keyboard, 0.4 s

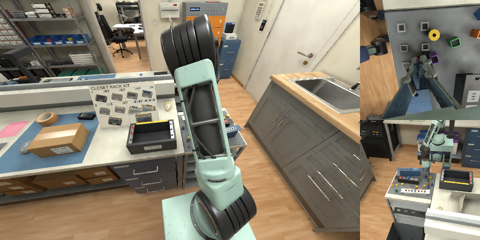R 122 640 442, 0 100 0, -34 0 94, 4. Base. Camera 676, 0 72 69, 100 0 0

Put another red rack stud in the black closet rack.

> a8 r25 s2 q1 x4
